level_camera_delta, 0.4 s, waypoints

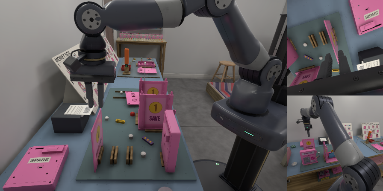R -129 241 438, -2 100 0, -100 -2 -3, 17. Base. Camera 443, 2 44 90, 100 -4 0

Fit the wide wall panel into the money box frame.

R501556500 B500500500
